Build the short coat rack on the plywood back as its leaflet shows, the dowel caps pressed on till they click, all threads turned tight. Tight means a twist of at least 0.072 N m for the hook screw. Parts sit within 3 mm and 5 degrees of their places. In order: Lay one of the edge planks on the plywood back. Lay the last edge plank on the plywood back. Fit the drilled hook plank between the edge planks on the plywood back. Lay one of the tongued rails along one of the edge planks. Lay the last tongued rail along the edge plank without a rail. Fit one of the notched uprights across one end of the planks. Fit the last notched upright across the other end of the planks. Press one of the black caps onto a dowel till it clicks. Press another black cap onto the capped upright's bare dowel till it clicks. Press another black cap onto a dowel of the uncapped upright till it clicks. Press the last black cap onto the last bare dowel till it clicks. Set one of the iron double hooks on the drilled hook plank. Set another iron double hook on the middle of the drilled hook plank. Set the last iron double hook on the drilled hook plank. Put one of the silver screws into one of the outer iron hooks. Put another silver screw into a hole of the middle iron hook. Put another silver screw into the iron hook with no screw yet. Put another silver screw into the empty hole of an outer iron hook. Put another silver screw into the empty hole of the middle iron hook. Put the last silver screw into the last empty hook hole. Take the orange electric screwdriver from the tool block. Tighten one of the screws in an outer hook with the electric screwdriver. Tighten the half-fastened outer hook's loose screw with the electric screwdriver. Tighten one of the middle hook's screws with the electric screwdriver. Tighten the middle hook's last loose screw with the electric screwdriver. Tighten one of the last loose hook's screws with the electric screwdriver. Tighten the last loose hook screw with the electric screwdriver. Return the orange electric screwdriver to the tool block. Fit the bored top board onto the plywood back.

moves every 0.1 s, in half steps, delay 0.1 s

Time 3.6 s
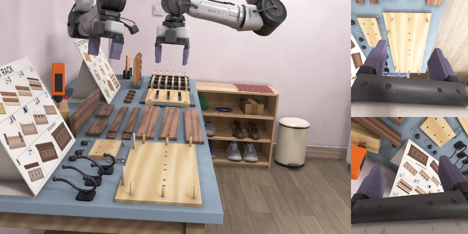C514 R446549612489599487575500434094e416531685 L501550601500600499598500480074e579510631

B508502437
B508502433
B509503429
B509504426
B510504423
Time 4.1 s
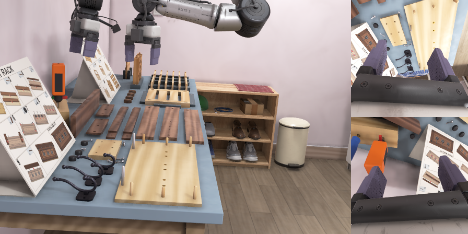C514 R427549618486599490556500417094e416531697 L477550595500600499590500456074e561510604

B510505421
B510506419
B510507417
B509508417
B509508417
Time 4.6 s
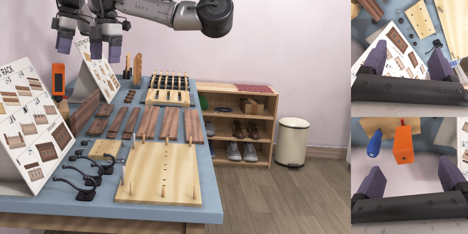C514 R408549631484599495528500404094e422531709 L449550594499600500572500431074e532510577

B509508418
B508509418
B506509420
B506509422
B505509424
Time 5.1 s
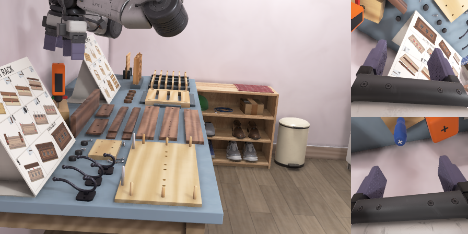C514 R397549650483599500497500400094e434531720 L424550601499600500547500412074e497510560

B504509428
B504508432
B503508435
L500498500 B502507440
B502506445
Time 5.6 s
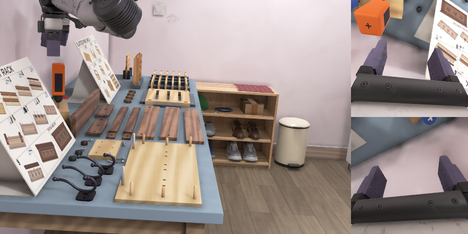C514 R393549667484599505470500404094e448531725 L406550614499600500522500402074e465510554

B501506450
B500505456
B501504462
B501503468
B500503475
